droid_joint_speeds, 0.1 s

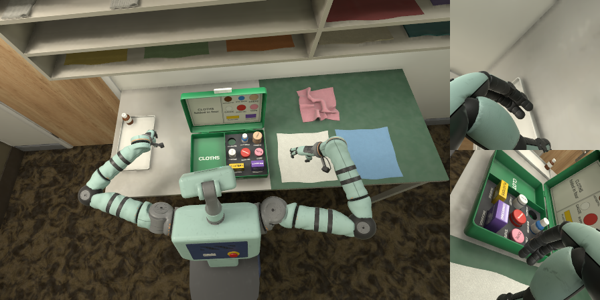R joints 117 134 -84 122 164 -89 -24, 367 -379 182, 0 0 -100, 46 89 0, 48, tips 13 9 104, 18 69 106, 3 70 105. L joints 71 97 -35 126 101 -92 90, 528 314 132, 0 0 -100, -99 -16 0, 36, tips 13 -15 104, 18 -64 105, 3 -64 105. Torso joints 102. Base. Camera -11 -97 1209, 40 5 -92, -4 -100 -7

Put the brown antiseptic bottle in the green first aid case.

[0.00, 0.00, 0.00, 0.00, 0.00, 0.00, 0.00, 0.40, 0.000, 0.000, 0.000, 0.000, 0.000, 0.000, 0.000, 0.000, 0.000, -0.11, -0.11, -0.02, -0.74, -0.22, 0.20, -0.54, 0.55, 0.000, 0.000, 0.000, 0.000, 0.000, 0.000, 0.000, 0.000, 0.000, 0.000, 0.000, 0.000, 0.00]
